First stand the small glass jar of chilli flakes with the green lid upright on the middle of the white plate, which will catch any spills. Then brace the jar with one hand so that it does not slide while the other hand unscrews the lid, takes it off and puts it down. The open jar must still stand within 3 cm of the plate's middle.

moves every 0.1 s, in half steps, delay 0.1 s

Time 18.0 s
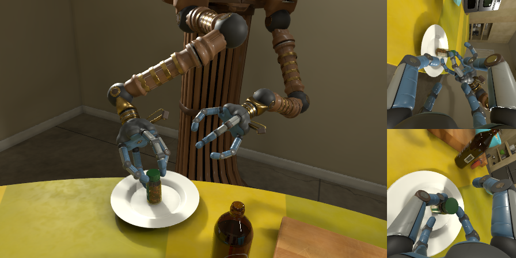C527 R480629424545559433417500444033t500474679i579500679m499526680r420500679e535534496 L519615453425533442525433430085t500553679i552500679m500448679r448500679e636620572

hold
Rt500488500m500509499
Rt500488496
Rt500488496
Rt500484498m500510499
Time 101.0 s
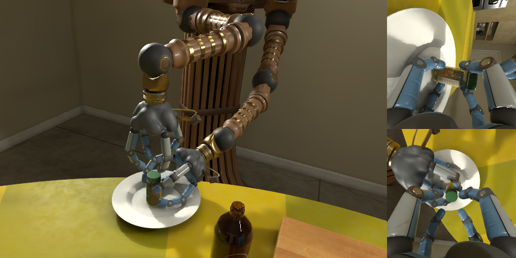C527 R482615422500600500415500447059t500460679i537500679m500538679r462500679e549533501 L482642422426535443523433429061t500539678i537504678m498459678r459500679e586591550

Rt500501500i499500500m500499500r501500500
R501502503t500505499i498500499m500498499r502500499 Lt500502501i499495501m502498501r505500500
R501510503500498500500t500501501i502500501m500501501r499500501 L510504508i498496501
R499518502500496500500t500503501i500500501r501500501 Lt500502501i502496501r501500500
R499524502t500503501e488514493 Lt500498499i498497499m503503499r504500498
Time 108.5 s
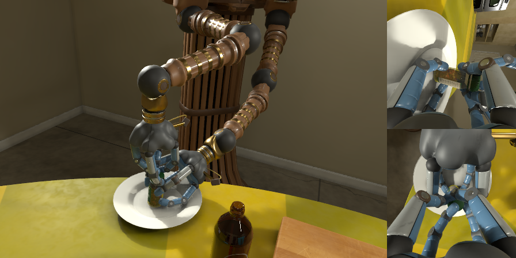C527 R481629422500600501489501401025t500480674i513477669m524525675r509501658e548540501 L484643421426535442525434429049t500535676i530506676m493466676r464498677e585590550

R508488496500504500500t500499500i500499500m503499499r503506496e493494497 Lt498484492i477477486m524526485r531518482
R508478496500510500500t500499499i501500500m502500499r500505498 Lt498486494i480479489m522522488r527516485
R507468498500518500500t500500498i501501499m502501498r498502499 Lt498488495i483480491m521519491r525515488
R506456500498526499500t500501498i500502499m501502499r497500500 Lt498489495i485481492m520516492r523513489
R504454501498532499500t500499498i503503500m499505500r494500503 Lt498490496i486482493m519514493r521513490
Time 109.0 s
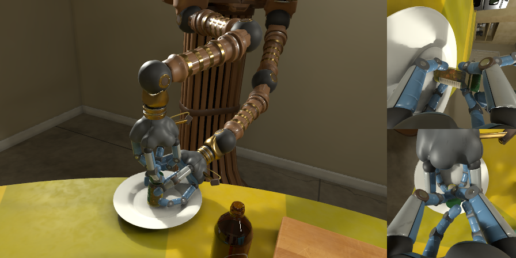C527 R482624422500600501479501402029t500476675i517474670m526525674r511506654e549537501 L483644422426535443524434429051t500536677i531507676m494466676r463499677e585591550

R501458503500536500500t500494502i508509504m489505503r477498514 L505498510t498491496i487482493m517513494r520513490
R499462502502542501500t500494503i511515507m486505504r469496519e489486496 Lt498491496r519512491
R499476502500562500500t500494504i511512507m482503504r469495519e491490497 Lt498492496i488482493m516512494r518512491
R499490502500584500500i508513505m486502502r478496512e493506497 Lt499492497i488483495m516512495r518512492
R501496503500592500500t500497501i505511503m489501501r486498506e491514495 Lt499492497m516511495
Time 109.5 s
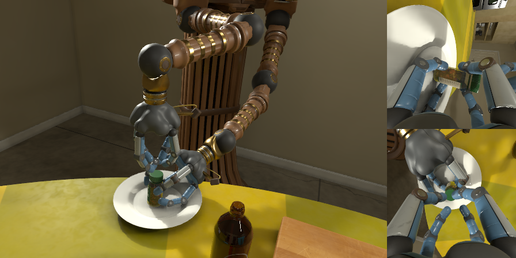C527 R482616422501600500443500418041t500471677i527488675m512531678r483503671e549532501 L483643422425534443524433429051t500536677i531507676m495465676r463498677e586592551

R501498503500594500500t500498501i503509502m493501501r492499504e494510498 Lt499492497i489483495r517512492
R500500504500596500500i502505501m496501500r495499502 L503498510t499492497
R500498504500596500500e494508498 Lt499492497
R501498503500594500500 Lt499492497
R501496503500594500500e494510498 Lt499492497
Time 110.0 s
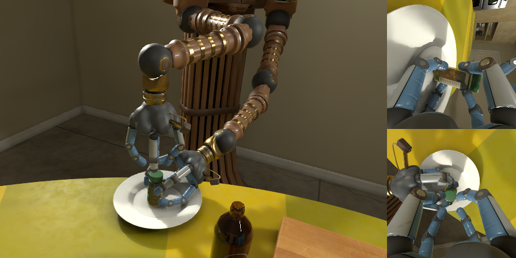C527 R482615422501600500400501503046t500467679i532500679m500532679r468500679e550534501 L483643422425534443524433429051t500536677i531507676m495465676r463498677e586592551

R501498503500594500500 Lt499492497
R503498503500594500500e494506498 Lt499492497
R501498503499588502500 Lt499492497
R501496503497554501500 Lt499492497
R501498503500518500500 Lt499492497
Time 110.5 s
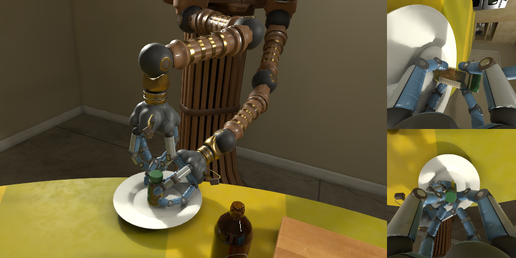C527 R482615422500600500436500577046t500467679i532500679m500533679r468500679e550535501 L483643422425534443524433429051t500536677i531507676m495465676r463498677e586592551

R501498503500502500500 Lt499492497m515510496
Lt499492497
R500500504t500502500i499500500m500499500r501500500 Lt499492497
R504516506t500504498i496500498m500496498r504500498 Lt499492497
R507532505t500501500i499500500m500499500r501500500e494518498 Lt499492496
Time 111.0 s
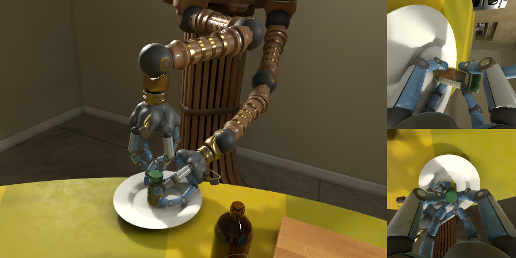C527 R482616422500600500439500579045t500468679i532500679m500532679r468500679e550536501 L483643422425534443524433429051t500536677i531507676m495465676r463498678e586592551

R505536504e493518497 Lt499492496
R503530503 Lt499492496
R501524503 Lt499492497
R501518503 Lt499492497
R500512504 Lt499492497
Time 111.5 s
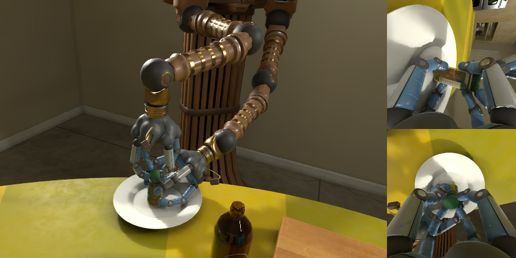C527 R483625422500600500439500579043t500469679i531500679m500532678r469500679e550540502 L483643422425534443524433429051t500536677i531507676m495465676r463498678e586592551

R502506505 Lt499492497
R503502503 Lt499492497
Lt499492497
Lt499492496
Lt499492496
